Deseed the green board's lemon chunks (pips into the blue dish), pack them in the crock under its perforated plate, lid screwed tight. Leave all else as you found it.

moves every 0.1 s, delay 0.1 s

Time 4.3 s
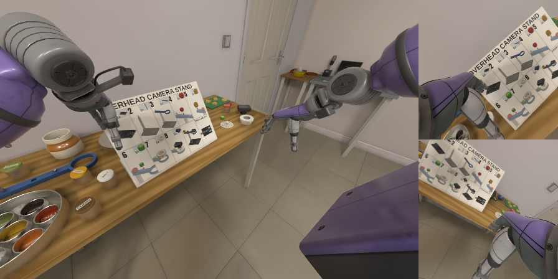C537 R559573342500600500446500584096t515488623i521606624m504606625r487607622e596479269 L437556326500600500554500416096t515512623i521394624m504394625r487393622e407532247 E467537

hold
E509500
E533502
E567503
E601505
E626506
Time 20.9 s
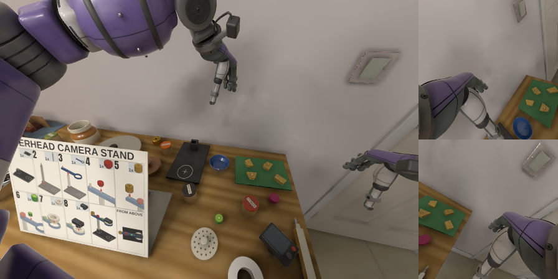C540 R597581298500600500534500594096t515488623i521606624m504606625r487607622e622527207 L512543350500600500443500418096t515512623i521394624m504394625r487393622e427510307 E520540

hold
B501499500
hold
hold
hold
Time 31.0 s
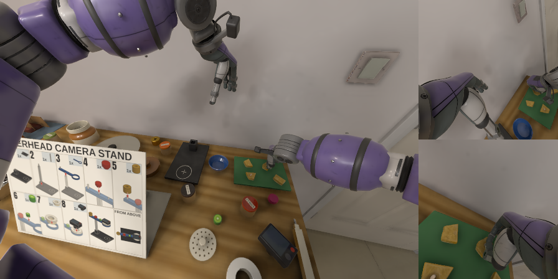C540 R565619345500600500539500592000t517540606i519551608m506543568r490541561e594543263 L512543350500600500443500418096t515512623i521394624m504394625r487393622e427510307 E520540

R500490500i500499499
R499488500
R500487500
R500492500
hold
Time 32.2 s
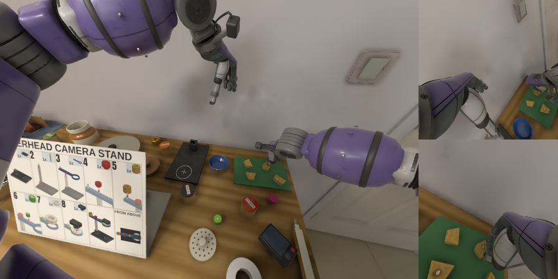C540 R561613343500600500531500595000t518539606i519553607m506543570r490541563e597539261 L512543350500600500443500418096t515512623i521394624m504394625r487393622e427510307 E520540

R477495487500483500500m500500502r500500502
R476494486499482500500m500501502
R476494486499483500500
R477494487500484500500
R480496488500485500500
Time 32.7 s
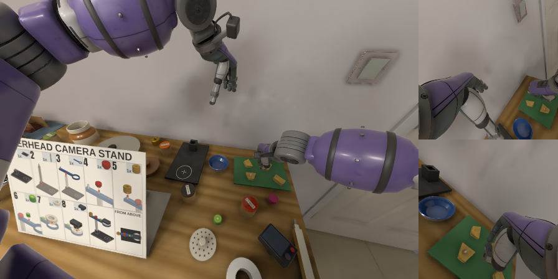C540 R549610336501600500500500600000t517538607i518557608m507543573r490540566e599537260 L512543350500600500443500418096t515512623i521394624m504394625r487393622e427510307 E520540

R486497491500489500500
R492498495500494501500
hold
hold
hold
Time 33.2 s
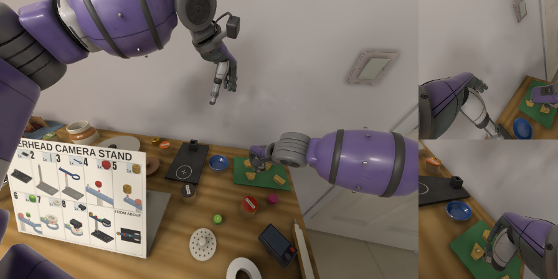C540 R544609333500600500486500599000t517538607i518557608m507543574r490540566e599536259 L512543350500600500443500418096t515512623i521394624m504394625r487393622e427510307 E520540

R501507500e498500502
R501514500
R501517500
R501517499
R501515499
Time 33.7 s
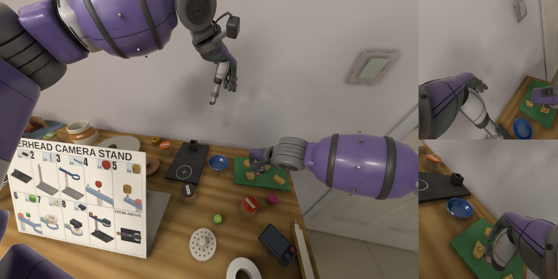C540 R544614333500600500487500599000t517538607i518557608m506543574r490540566e599539260 L512543350500600500443500418096t515512623i521394624m504394625r487393622e428510307 E520540

R500512500
R500510500
R500509500
R500506500
hold
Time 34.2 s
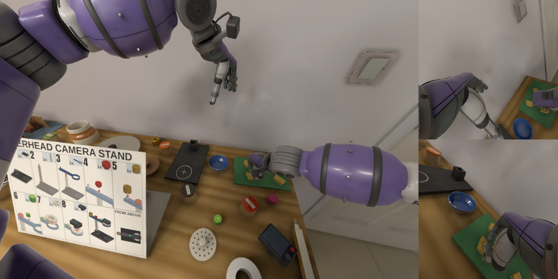C540 R544620333500600500487500599000t517538607i518557608m506543574r490540566e598543260 L512543350500600500443500418096t515512623i521394624m504394625r487393622e428510307 E520540

R500500500
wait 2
R500501500
R499502499
R499503499
R500503500
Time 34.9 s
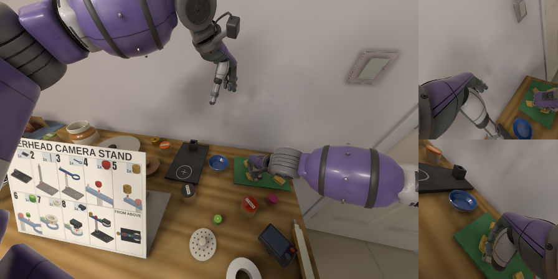C540 R544621332500600500487500599000t517538607i518557608m507543574r490540566e598543260 L512543350500600500443500418096t515512623i521394624m504394625r487393622e428510307 E520540

hold
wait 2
Rt500505500i500496501
hold
Ri500495500
Rt500501499i500499499
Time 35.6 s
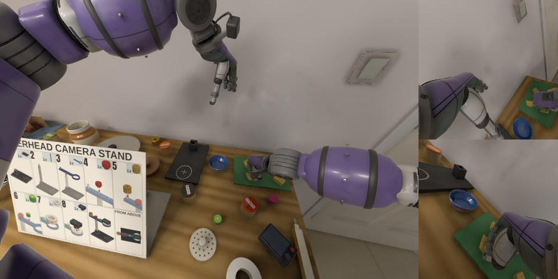C540 R544621333500600500487500599000t517540607i519555609m507543574r490540566e598543260 L512543350500600500443500418096t515512623i521394624m504394625r487393622e428510307 E520540

Rt501502498i501498498m500500498r500500498
Rt501502497m500500497r500500497
Rt501504498i501497499m500500497
Rm500500497r500500497
hold
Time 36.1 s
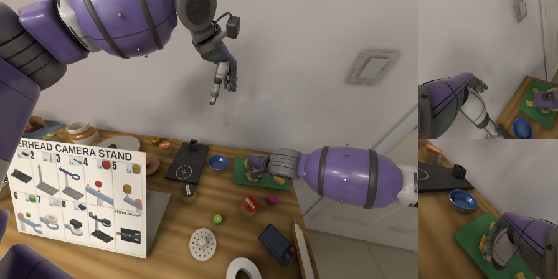C540 R544622333500600500487500599000t518540606i519554608m507543571r490540563e598543260 L512543350500600500443500418096t515512623i521394624m504394625r487393622e428510307 E520540

Rm500500497r500501498
R500500500
R500498500
R500497500
R500495500
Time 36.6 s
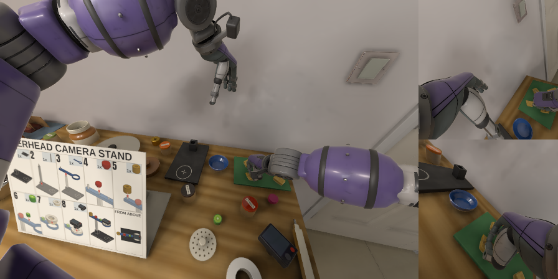C540 R544621332500600500487500599000t518540607i519554608m507543567r490541561e598543260 L512543350500600500443500418096t515512623i521394624m504394625r487393622e428510307 E520540

R500493500
R500490500
R500488500
R500487500e500488502
R500490500e500490501
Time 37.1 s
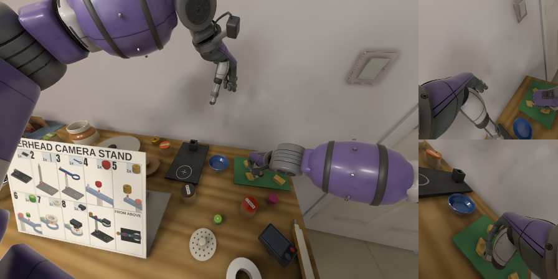C540 R544616332500600500487500599000t518540607i519554608m507543567r490541561e599539260 L512543350500600500443500418096t515512623i521394624m504394625r487393622e427510307 E520540

hold
R500499500
hold
hold
R491499505
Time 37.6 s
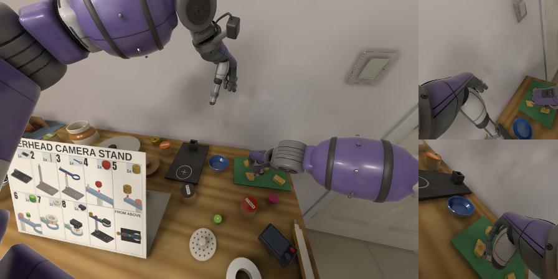C540 R544615332500600500487500599000t518540607i519554608m507543567r490541561e599538260 L512543350500600500443500418096t515512623i521394624m504394625r487393622e428510307 E520540

R481498511
R470498517
R462497522500500499500
R455497525e460501528
R455497525e457500526
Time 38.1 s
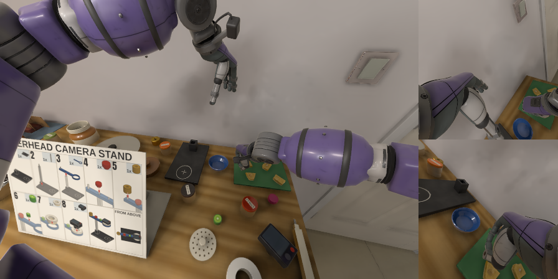C540 R528613342501600500487500599000t518540607i519554608m507543567r490541561e585540271 L512543350500600500443500418096t515512623i521394624m504394625r487393622e427510307 E520540

R459499523e459504521
R464502520e463507515
R476511513e472511510
R488517507
R496521502
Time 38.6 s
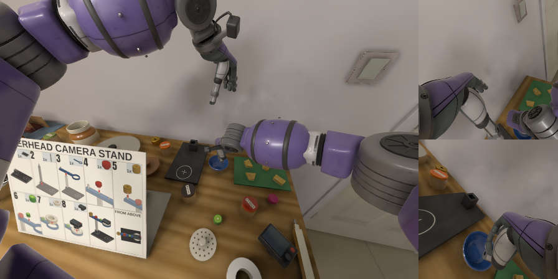C540 R512617350501600499487501599000t518540607i519554608m507543567r490541561e568544278 L512543350500600500443500418096t515512623i521394624m504394625r487393622e428510307 E520540

R499518501t500502499r500500499
R501511500t500501500i500499500
R500504500t500499500i500501500r500500501
Rt500499500i500502500r500500501
Rt500498500i500503500
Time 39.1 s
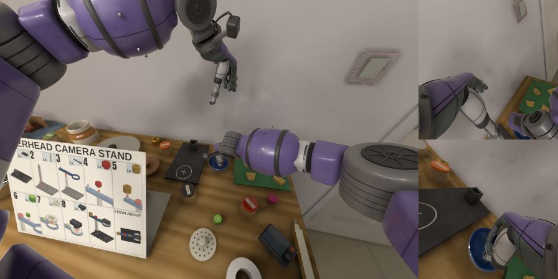C540 R512622351501600500487500599000t518539607i519555608m507543567r490541561e567547278 L512543350500600500443500418096t515512623i521394624m504394625r487393622e428510307 E520540

Rt500497500i500503500
Rt500497500m500500502r500500501
Ri499501499m500500504r500499503
Rm500500505r500499504
Rt500499499m500500504
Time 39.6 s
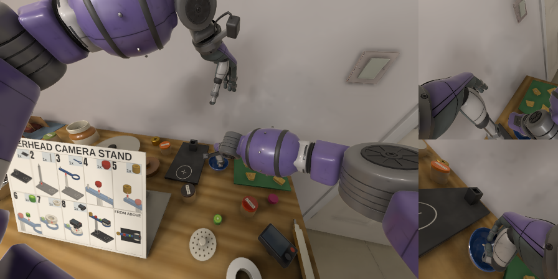C540 R512622351501600500487500599000t518536607i519558608m507543571r490540564e567547278 L512543350500600500443500418096t515512623i521394624m504394625r487393622e427510307 E520540

R500499500r500500502
R500493500m500500502
R500486500r500500501
R500479500
R500475500e504483501
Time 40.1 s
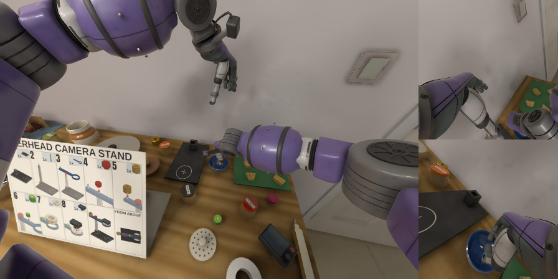C540 R512617351501600500487500599000t517536606i518558608m507543574r490540566e568544278 L512543350500600500443500418096t515512623i521394624m504394625r487393622e427510307 E520540

R500478500e503483501
R500485500
R500492500
hold
hold
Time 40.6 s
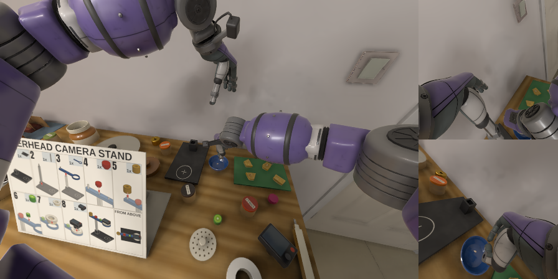C540 R512609351501600500487500599000t517536606i518558608m507543574r490540566e569539278 L512543350500600500443500418096t515512623i521394624m504394625r487393622e428510307 E520540

hold
Rt500499502i499502503
Rt501492509i498511512
Rt500478517i496528518
Rt501460516i496540513
Rt498462509i499534504
Rt498474501i501520498
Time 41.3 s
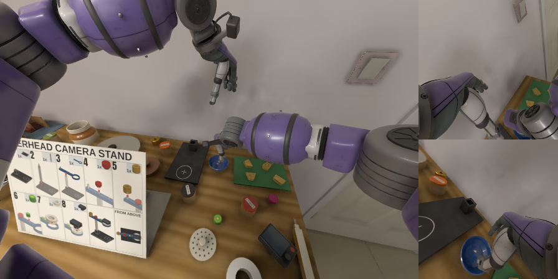C540 R512609351501600500487500599057t518499625i514599626m507543574r490540566e569539278 L512543350500600500443500418096t515512623i521394624m504394625r487393622e428510307 E520540

Rt497488498
hold
hold
R507498499501496496500t500507501i500495501
R515497498501492491500t500511501i500489501
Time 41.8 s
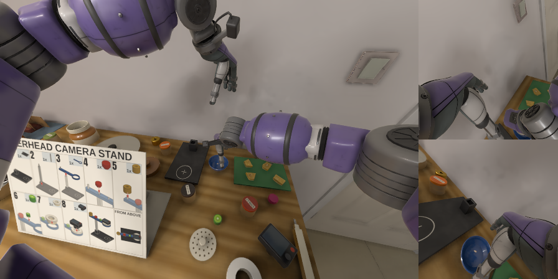C540 R513609351503600501484500599070t515489623i515604624m507543574r490540566e570539278 L512543350500600500443500418096t515512623i521394624m504394625r487393622e428510307 E520540

R520496497502489487500t500515501i500487501
R523497497503488486500t500513500i500486500
R524497496505487486500t500512500i500487500
R524496496505487486500t500513500i500487500
R524496496505487486500t500503500i500496500e513486494
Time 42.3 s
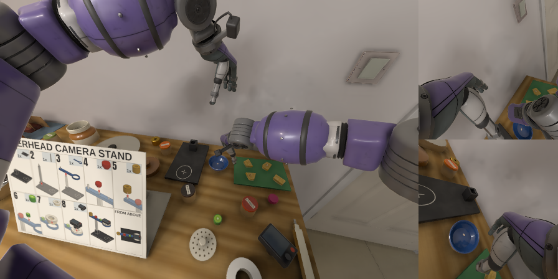C540 R525607349526596511463500593038t515510624i515583625m507543574r490540566e576534276 L512543350500600500443500418096t515512623i521394624m504394625r487393622e427510307 E520540

R524497496506487486500t500513499i500489499m500500499r500500499e514487493
R524497496507487487500t500501500i500498500m499500500r499500500e517490491
R525497495507487487500t500503500i500495500r500500501e517494491
R525497495508487488500t500501500i500498500m500500501r500500501e519495489
R525498495509487488500t501518497i502481497m500500498r500500498e519496488
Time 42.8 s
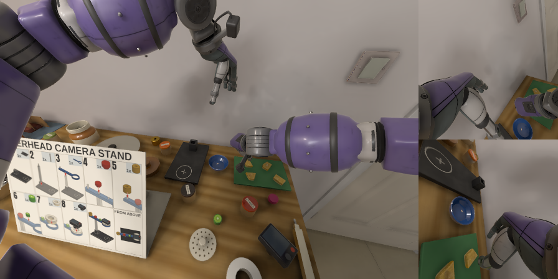C540 R539605348543584531441500581028t515516624i515576625m506543574r490540566e585529271 L512543350500600500443500418096t515512623i521394624m504394625r487393622e427510307 E520540

R525498495509488489500t500501500i500499500m500501500r500500499
R525498495509488489500t500507499i500494499
R525499495510487489500t499493501i499509501r500500501
R526498495511487490500i499505501m500500501
R526498495511487491500
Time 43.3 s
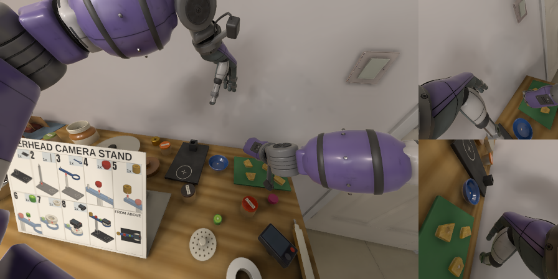C540 R553603346548567556424500565022t515521624i515572625m506544574r490540566e597531262 L512543350500600500443500418096t515512623i521394624m504394625r487393622e427510307 E520540

R526498496511487491500
R523499496511489492500i500501500
R519498497509491494500
R511499498505495497500
R504500500502498499500e503500496
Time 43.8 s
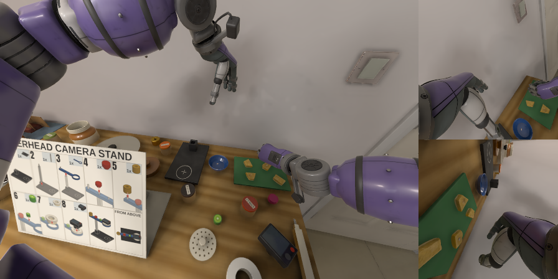C540 R563602345544550574414500550025t515519624i515575625m506544574r490540566e607537251 L512543350500600500443500418096t515512623i521394624m504394625r487393622e427510307 E520540

hold
hold
R499508500498504501500
R498516500497508502500
R497524500496511503500
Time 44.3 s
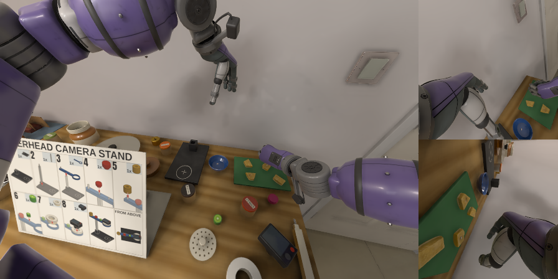C540 R563605345547552571416500555025t515519624i515575625m506544574r490540566e605538253 L512543350500600500443500418096t515512623i521394624m504394625r487393622e427510307 E520540

R498528501496513503500
R499526501497510503500e488515512
R499524500498506502500
R500520499
R500516500
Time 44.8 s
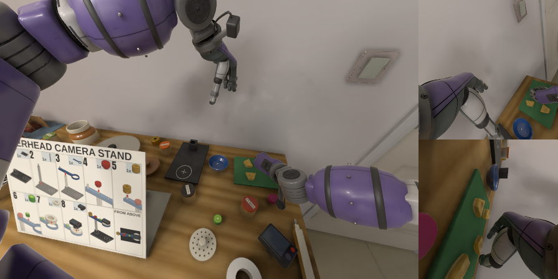C540 R563618344554557561425500566025t515519624i515575625m506544574r490540566e600546257 L512542350500600500443500418096t515512623i521394624m504394625r487393622e428510307 E520540

R500510500
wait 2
Rt500502500i500498500
Rt500505500i500495500
hold
Rt500504500i500495500
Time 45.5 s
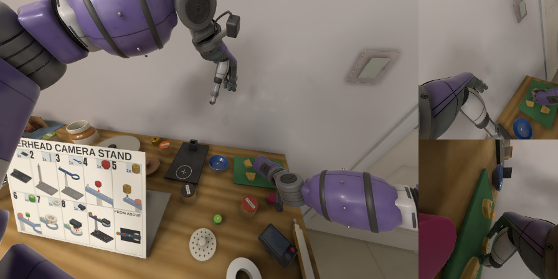C540 R563621344554557561425500566021t515522624i515572625m506544574r490540566e600548257 L512542350500600500443500418096t515512623i521394624m504394625r487393622e428510307 E520540

Rt500503500i500495500
Rt500503500i500495500
Rt500503500i500495500
Rt500503500i500495500
Rt500501500i500498499
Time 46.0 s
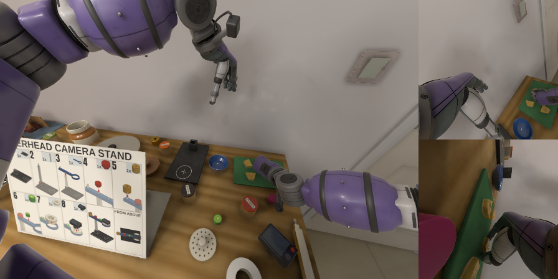C540 R563621344554557561425500566015t515526624i515566626m506544574r490540566e600548257 L512543350500600500443500418096t515512623i521394624m504394625r487393622e428510307 E520540

Rt500505499i500495498m500500497r500500498
R500499500r500500497
R500491500t500507499i500494499m500500497
R500483500t501506499m500500497r500500497
R500480500m500500497r500500497
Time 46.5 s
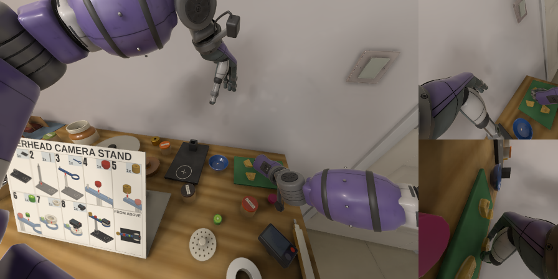C540 R563617344554557561425500566013t515527624i515565625m506544571r490540563e601545257 L512542350500600500443500418096t515512623i521394624m504394625r487393622e427510307 E520540

R500481500i501495499m500500497e502482501
R500488500e501488501
Rm500500497r500501498
hold
hold
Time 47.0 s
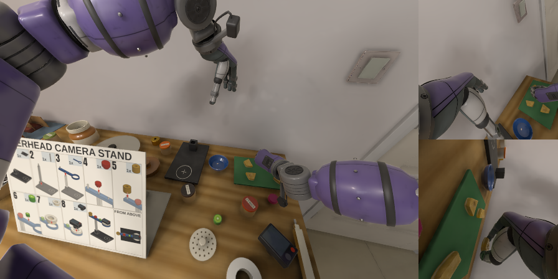C540 R563612344554557561425500566013t515527624i515565625m506544567r490541559e601541257 L512543350500600500443500418096t515512623i521394624m504394625r487393622e428510307 E520540

R490499501497502502500
R480497502494504505500
R469496504491506509500
R463495504489508511500
R459494504488509512500e473488523
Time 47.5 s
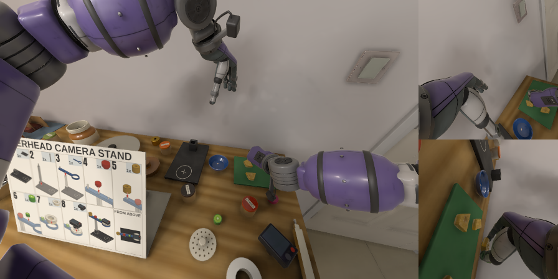C540 R551611345551570549431500572013t515527624i515565625m506544566r490541559e594538264 L512542350500600500443500418096t515512623i521394624m504394625r487393622e427510307 E520540

R459495504489509512500e472489521
R460495504489509513500e473493518
R459495504489508514500e474497516
R459496504490508514500e475500514
R460496504491509514500e476502512
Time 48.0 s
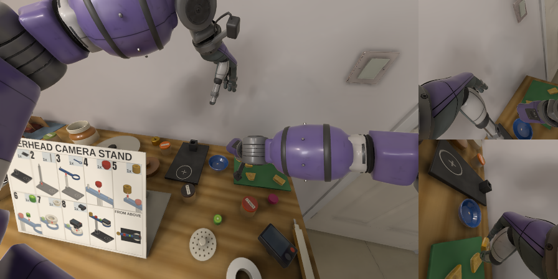C540 R529609347538589526443501582013t515527624i515565625m506544566r490541559e580535274 L512543350500600500443500418096t515512623i521394624m504394625r487393622e428510307 E520540

R462497503491509515500e477505511
R466499503492508515500
R477501503492506515500
R488503503492505515500
R495506502492505516500
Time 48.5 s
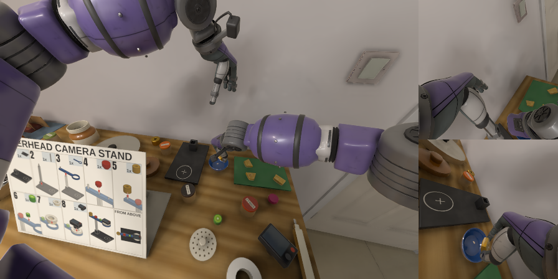C540 R513609347515599507455501589013t515527624i515565625m506544566r490541559e573539277 L512543350500600500443500418096t515512623i521394624m504394625r487393622e428510307 E520540

R497507502493505517500
R498508501493504517500
R499508501493504517500
R500509502493505518500
R500509501493504518500
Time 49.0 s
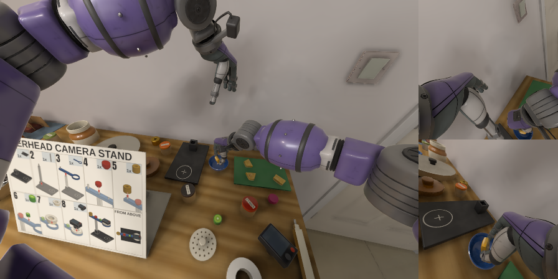C540 R511614348483598493463500593013t515527624i515565625m506544566r490541559e576548274 L512543350500600500443500418096t515512623i521394624m504394625r487393622e428510307 E520540

R501508501493503518500
R502506501494502518500
R502504501494501518500
R502503501493501518500
R502502501493500518500
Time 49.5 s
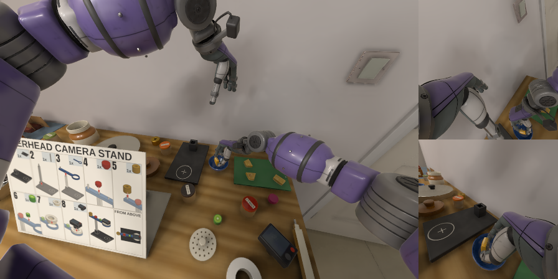C540 R510616348452586482466500594013t515527624i515565625m506544566r490541559e577560270 L512543350500600500443500418096t515512623i521394624m504394625r487393622e427510307 E520540

R502501501494500518500
R502502500494500518500
R502501500494500518500
R502499501493500518500t499506499
R501497501493500518500
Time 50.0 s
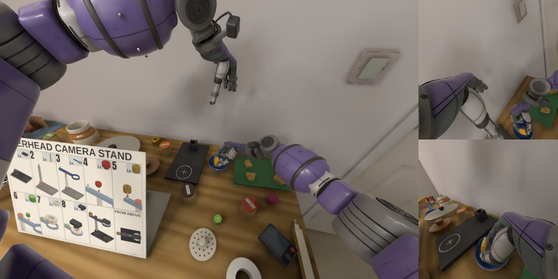C540 R511615348427563474466500594013t515527624i515565625m506544566r490541559e570570268 L512543350500600500443500418096t515512623i521394624m504394625r487393622e427510307 E520540

R501496501494500517500
R501496501495500515500
R501498500497500509500
hold
R500500500499500500500t502505499
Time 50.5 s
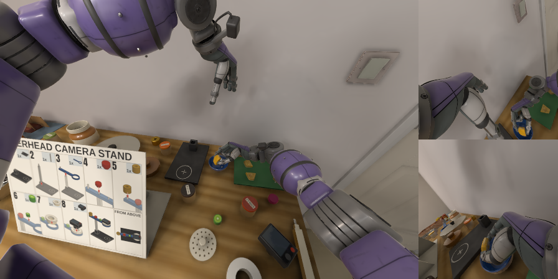C540 R511613348415544470466500594012t514527624i515565625m506544566r490541559e562571270 L512543350500600500443500418096t515512623i521394624m504394625r487393622e428510307 E520540

hold
hold
hold
Li499500500m500507500r500502500
Li497500500m500533494r500520501
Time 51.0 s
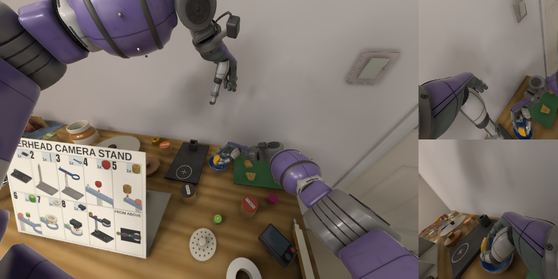C540 R510613348416544469466500594012t515527624i515565625m506544566r490541559e562571271 L512543350500600500443500418096t515512623i521394624m504395625r488393622e427510307 E520540

Li495500500m501556473r501552487
Li495500500m502552456r502563458
Lm502530459r502544447
Lr502516459
Lm500502492r501502484
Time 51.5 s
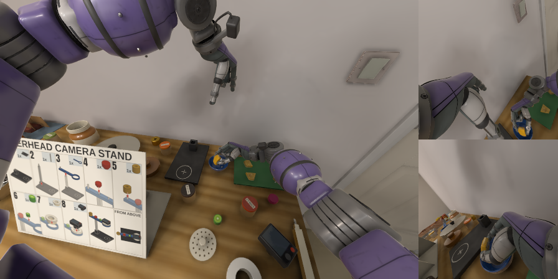C540 R510613348416544469466500594012t515527624i515565625m506544566r490541559e562571271 L512543350500600500443500418072t515512623i515395624m506456580r490460572e428510307 E520540

Lm500501495r500500494
Lm500500496r500500497
hold
hold
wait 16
R503490499501500497500 Lt500498501i500508502
